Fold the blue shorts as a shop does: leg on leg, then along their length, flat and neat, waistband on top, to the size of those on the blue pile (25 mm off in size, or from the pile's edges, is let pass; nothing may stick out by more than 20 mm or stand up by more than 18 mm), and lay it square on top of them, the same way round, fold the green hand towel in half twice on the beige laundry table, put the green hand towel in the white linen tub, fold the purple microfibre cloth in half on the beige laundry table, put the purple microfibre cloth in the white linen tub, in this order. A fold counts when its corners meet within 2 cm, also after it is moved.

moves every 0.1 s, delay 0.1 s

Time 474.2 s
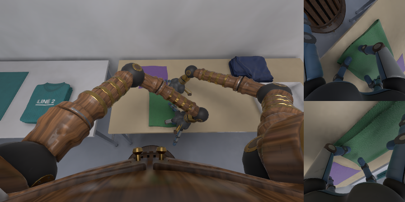C562 R535716378457590491411456490038t500471678i646500657m500529679r356500659e631613313 L534716318455589512411456489038t500529679i646500658m498472678r355500659e478606338

Lm503493502
hold
Lm504493503
R499499499 L500499499
R499493499 L499493499500500499500m505493503e499494503
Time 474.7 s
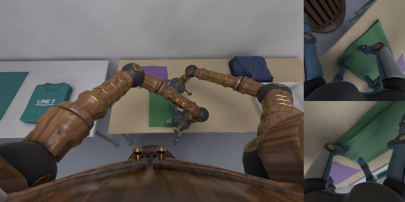C562 R536716378457590491411456490039t500470679i646500657m500529679r356500659e631613313 L534716318455589512411456489039t500529679i646500658m498471678r355500659e478606338

R499487499501500498500t500496501m500501500 L499488498500500498500t500501500e495491506
R499490499501500494500t500498501e499485512 L499491498499500495500e488494508
R499496498501500491500t500501500m500501500 L499496500500500491500t500501500m499500499
R499498499501499490500t500502499 L499498501500500490500m497503498
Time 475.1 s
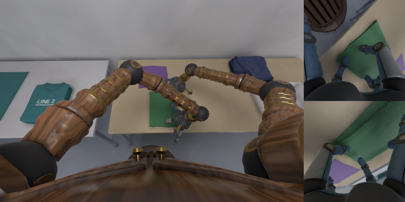C562 R536713378461592492409460490043t500467680i646500657m500530679r356500659e631608316 L534713317459590511409460489046t500530679i646500658m503465681r355500659e475603341

R500499498502499490500m500501500 L501499500500500490500t500501500
R503499498502500490500 L503499500500499489500m499502499
R505499497502500489500t500499500m500501500 L504499500500499489500t500501500
R505499497502500489500 L505499501500500489500
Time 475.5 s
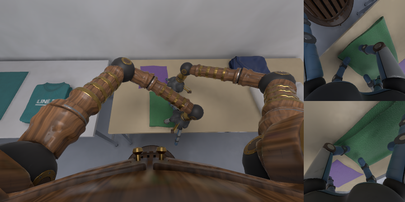C562 R538713378475597494404475489042t500469679i646500657m500531679r356500659e629603322 L536713318474596511404475488044t500531679i646500658m500467679r355500659e466603344

R505500498501500489500 L506500501500500489500
R505500498501500490500 L506500502500500489500e481501503
R506501497501500490500m500501500 L507500502500500490500t500501500m500499500e483501502
R507501497502500491500 L507500502500499491500e485503501
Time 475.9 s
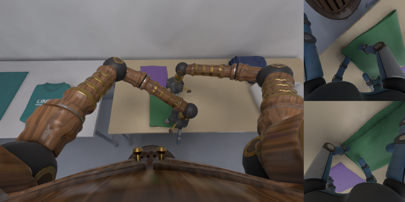C562 R541713377491599495401491489044t500468679i646500657m500531679r356500659e625598327 L540713319489599511401491488044t500532679i646500658m500468679r355500659e457604345

R507501497501500492500m500501500 L506500501500499492500e485503501
R504500498500500495500 L504500500500500495500
R500499499
hold
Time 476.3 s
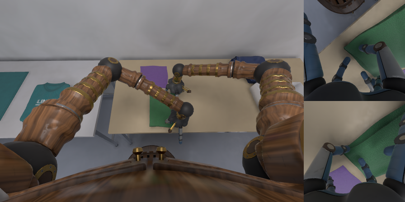C562 R544714377502600497401502489045t500468679i646500657m500532679r356500659e622596331 L543713320500599510401501488046t500533679i646500658m500467679r355500659e453605346

hold
R499501501
R498503503501500500500t500501500m500499500r498500498
R498505504r497500497
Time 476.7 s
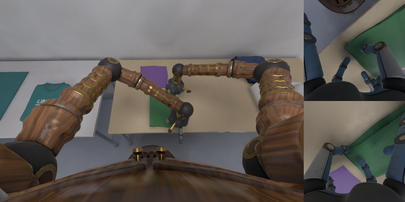C562 R544714377502600497401502489045t500468679i646500657m500533679r356500659e622596331 L543714320500599510401501488046t500533679i646500658m500467679r355500659e452605346

R498506504t500501500m500498500r498500498 L499499499
R498506502t500503499i499500501m500496499r498500498e494502503
R499506501t500501500i499500500m500499500r497500497
R499505500i500501500
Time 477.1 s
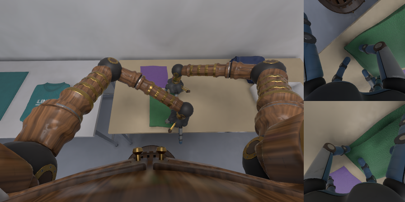C562 R544717379502600497401502489041t500470679i646500657m500530679r357500660e620598331 L543714320500599510401501488046t500533679i646500658m500467679r355500659e452605346

R499505499t500501500i501500499m500499500r497500497
R499503499501500500500t500502499i500500501m500497499r498500498
R497501498t500502500i500499500m500499500r497500497
R497500498t500501500i499500500
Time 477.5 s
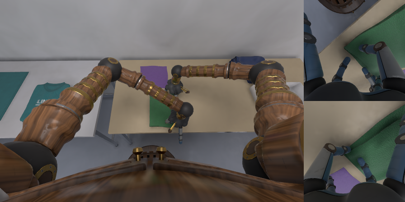C562 R544719379502600498401502488037t500471678i646500657m500528678r358500661e619599332 L543714320500599510401501488046t500533679i646500658m500467679r355500659e452605346

R497500499t500504498i498500502m500495498r498500498
R497500499t500508496i496500503m500490496r502500502
R496500498t500509496i494500505m500489495r506500505
Ri492500506r508500506
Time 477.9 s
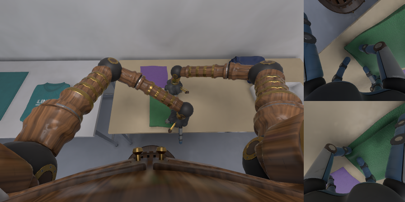C562 R542719379502600498401502488027t500476676i642500662m500523676r360500663e619599332 L543714320500599510401501488046t500533679i646500658m500467679r355500659e452605346

R497499499i492500506r508500506
R496499499t500502500i492500505m500498500r506500504
R496499498i492500505r505500503
R497499498i493500505m500498500r504500503 Lr498500498
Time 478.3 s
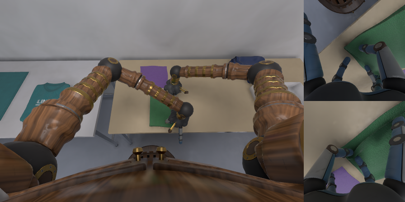C562 R541720379502600498401502488013t500482674i632500669m500515672r368500669e618599332 L543714320500599510401501488046t500533679i646500658m500467679r355500659e452605346

R496499499t500502500i492500504m500498500r505500503
R496499499i496500502m500498500 Lr499500499
R496499499t500502500i499501500m500498500r501500500 Lr496499496
R496499498t500502500i497501502m500498500r502500501
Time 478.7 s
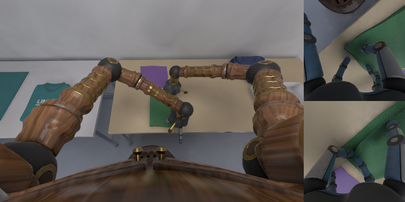C562 R540720379502600498401502488009t500484674i623499674m500513673r375500673e617600332 L543714320500599510401502487046t500533679i646500658m500467679r355501659e452605346

R496499498i496501502m500497499r503500502
R496499498t500502499r504500502 Lr496498496
R496499499t500502499m500498499 Lr496497495
Ri498501501
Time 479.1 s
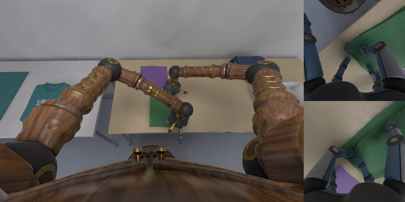C562 R539719379502600498401501488005t500485674i620499676m500511672r377500674e617600333 L543714320500599510401502486046t500533679i646500658m500467679r355502658e452605346

Ri498502501r502500501
R498498498m500498500r503500501 Lr496496496
R498496499 Lr496496495
R498494499t500502500r503500501 Lr496496495
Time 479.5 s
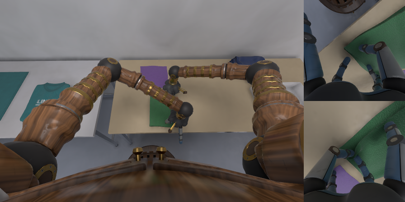C562 R539719378502600498401501487004t500486674i618498676m500510672r380500676e617600333 L543714320500599510401502486046t500533679i646500658m500467679r355502658e452605346

R498493499i499502500m500498499r503500501 Lr496496495
Rt500503499 Lr496496495
Rt500503499i499502500m500497499 Lr496496495
Lr496497494
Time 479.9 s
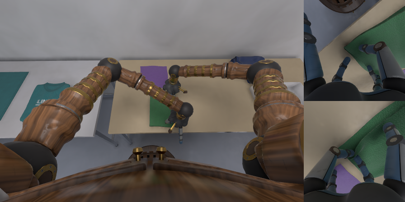C562 R539718379502600498401501487004t500486675i616498677m500510673r384500677e617599333 L543713320500599511401502486046t500533679i646500658m500467679r353500657e452605346

Rt500503499 Lr495497493
Rt500505497m500494496 L499499499t500501500r496497494
R499497498t500507497m500492496 L494495499r495497493
Rt500506497i502502499r499500500 L488491500t500502500m500498500r494497493
R500498499t500502499i506502497m500497499r492500496 L484488500r494498492
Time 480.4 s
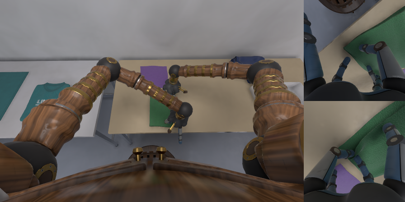C562 R539717378501600498401501488002t500487675i615499677m500510673r384500677e617599333 L541712319500599511401502486047t500533679i646500658m500467679r353498656e451605346

R501498500t500496501i517501491m500506502r481500489 L482487500t500502500m500498500r495501494
Rt500490503i527500483m500513505r478500487 L480488500r499503499
R501498499i523500485m500512505r481500487 L479489501t500502500m500498500r500503500e481489505
R501499499t500491502i514500489m500511503r487500490 L478490501499503500500t500501500
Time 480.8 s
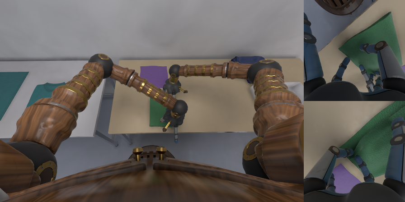C562 R540717379502600498401502488017t500480678i637500665m500518677r363500665e618599333 L533707320501599510401502487051t500536679i646500658m500465679r353499657e443602348

R502498499t500497500m500505501r495500495 L478490502499506501500t500502500m500498500r499501499
R503494499t500495500m500506500r495500496 L477491502498507501500t500501500
R505489500t500498500m500503500 L477491503498507501500t500502500m500498500r498500498
R506486501t500495500i503500497m500506500e504490502 L477492503498506501500t500501500r498500498e479485503
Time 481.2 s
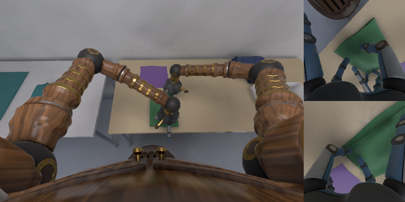C562 R541715379502600498401502488033t500473678i644500660m500526678r355500658e619598332 L524703322501600508400501496055t500538679i646500658m500463679r355500658e434596350

R505485501t500497500m500503500 L477493503499506500500t500501500m500498500e478484503
R504484501t500495500m500506500 L478494504499507500500t500501500
R504483502m500503500 L479496504498506501500
R504485501t500495500m500506500 L480496503498505501500t500501500
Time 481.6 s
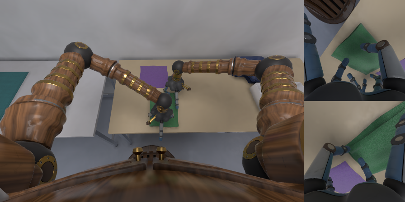C562 R544709380502600498401502488043t500469679i644500660m500531678r354500658e622593332 L514700324501600506400501506059t500539679i646500658m500461679r355500659e425590351

R503488500 L482497503499505501500
R501492500 L489498502
hold
L499500499500500500500
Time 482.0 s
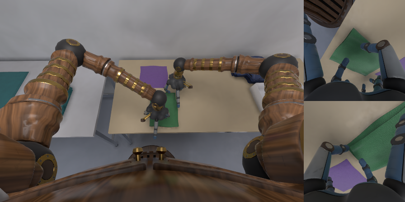C562 R545704380502600498401502488051t500465679i644500660m500536678r354500658e624590332 L509699325501600505401500512059t500540679i646500658m500461679r355500659e419586351

hold
hold
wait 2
R498499499
hold
